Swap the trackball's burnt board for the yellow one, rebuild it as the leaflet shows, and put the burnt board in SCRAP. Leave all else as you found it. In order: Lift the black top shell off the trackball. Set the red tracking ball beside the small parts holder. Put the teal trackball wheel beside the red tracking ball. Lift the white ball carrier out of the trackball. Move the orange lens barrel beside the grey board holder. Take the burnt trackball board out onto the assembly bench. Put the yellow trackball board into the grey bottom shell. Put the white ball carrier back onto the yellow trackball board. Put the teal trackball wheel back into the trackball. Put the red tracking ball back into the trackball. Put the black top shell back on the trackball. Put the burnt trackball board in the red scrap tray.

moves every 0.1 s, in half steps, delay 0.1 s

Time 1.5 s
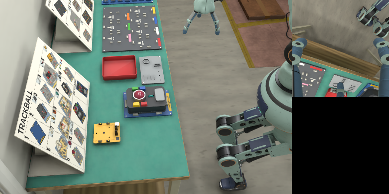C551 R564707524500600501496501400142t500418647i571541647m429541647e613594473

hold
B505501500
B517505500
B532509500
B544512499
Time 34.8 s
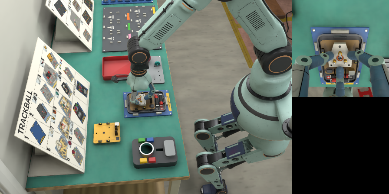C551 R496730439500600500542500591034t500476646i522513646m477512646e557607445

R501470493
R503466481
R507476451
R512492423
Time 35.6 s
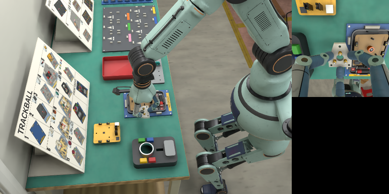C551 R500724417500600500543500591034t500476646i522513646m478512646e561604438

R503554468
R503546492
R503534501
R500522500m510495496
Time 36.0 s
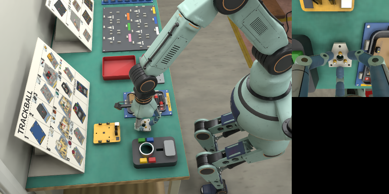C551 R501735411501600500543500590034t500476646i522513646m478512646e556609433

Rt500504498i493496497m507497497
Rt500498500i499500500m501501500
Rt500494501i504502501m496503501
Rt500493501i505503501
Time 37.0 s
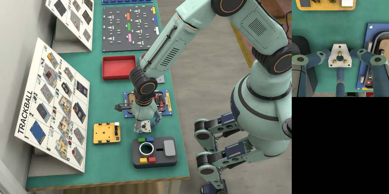C551 R501737411500600500543500590046t500469647i527516647m474515647e554610433

R497496499
R497496497
hold
hold
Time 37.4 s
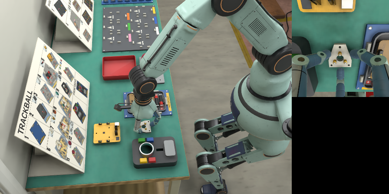C551 R500736410500600500543500590046t500469646i527516647m474515647e555610433

hold
R500482500
R501464502
R501446506
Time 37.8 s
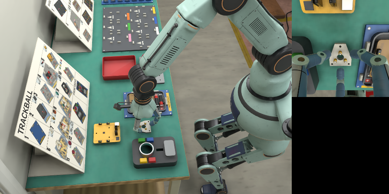C551 R500734410500600500543500590046t500469646i527516647m474515647e555609433

R497440512500498500500t500506500i495497500m505497500
R494454527500486500500t500502500i498499500m502499500
R493480544500474500500t500505499i493496498m506496498
R490494557500468500500t500505500i495497500m504497500
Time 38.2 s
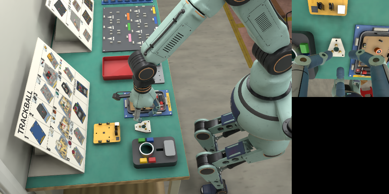C551 R499723415500600500536501593039t500473646i524514647m476514647e561604436

R490498566500466500500t500504500
R490500568500464500500t500504501i497498501m503499501
R491500565500464500500t500501500i499500500m501500500
R491500559502466499500t500504499i494497498m506497498
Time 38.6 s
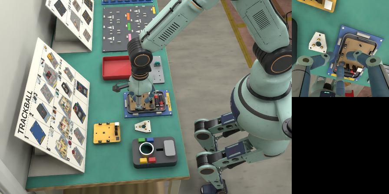C551 R497723431500600499507501600029t500478647i519511647m480511647e561603443

R491504550502470499500t500502500i498499500m502499500
R493514534500482500500t500504499i496497498m504497498
R497520519t500506498i493495497m507496497
R500514509t500500501i501500501m500500501
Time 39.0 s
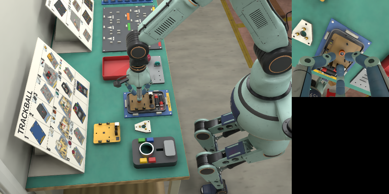C551 R496725438500600499492501600021t500481646i516509646m484509645e560604445

Rt500498501
hold
Rm498501501
R500502500i501501500
R500516500
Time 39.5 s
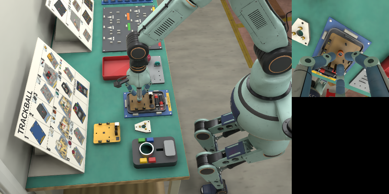C551 R496726439500600500493500600023t500480647i517509647m484510647e559605446

R500528500
R500530500
R500528500
R500516500
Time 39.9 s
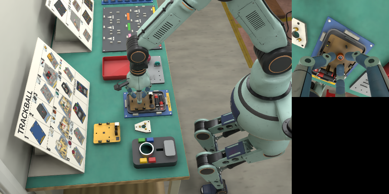C551 R495731439500600500493500600024t500480647i517510647m483510647e556607445

R500506500
hold
Rt500505500i496498500m505497500
hold
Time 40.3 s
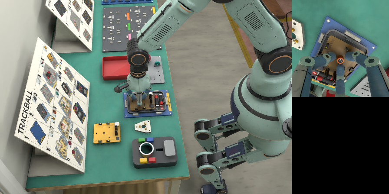C551 R495733439500600500493500600024t500480647i517510647m483510647e555608445

Rt500505500i495497500
Rt500505500i495497500m505497500
Rt500505500i495497500m505497500
Rt500501499i497498498m503498498
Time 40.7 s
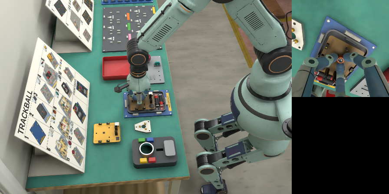C551 R495733439500600500493500600013t500486647i513508647m488507647e555608445

Rt500504497i494496496m506496496
hold
Ri494497497m505497497
hold
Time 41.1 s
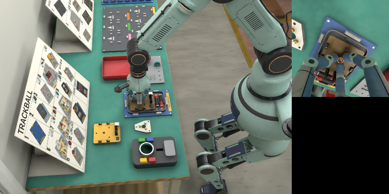C551 R495733439500600500493500600012t500486646i513507647m489506647e555608445

hold
R500496500
R500488500
R495468493
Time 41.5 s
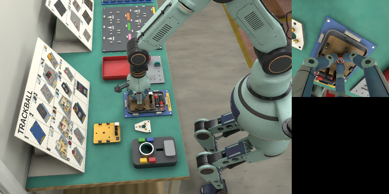C551 R496732439500600500493500600012t500486646i513507647m489506647e555608445

R484452483
R463462460
R440480434
R429494422
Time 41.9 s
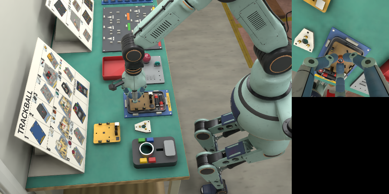C551 R488724431500600500493500600012t500486646i513507647m489506647e555608442

R427500419500498500500
R427500419
R428500420
R432504425
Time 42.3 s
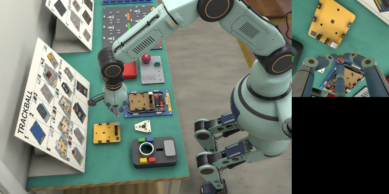C551 R472724413501600500492500600012t500486646i513507647m489506647e545620434

R440508433
R461516456
R483522481
R493516494
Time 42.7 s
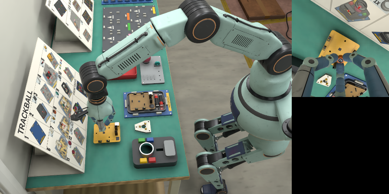C551 R463726403501600500492500600012t500486646i513507647m489506647e539630428

hold
hold
hold
hold
R502512499
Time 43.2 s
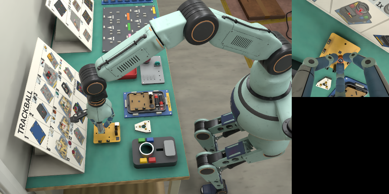C551 R463728403500600500492500600012t500486646i513507647m489506647e538631428

R501526497
R501530497
R500526500
R500514500
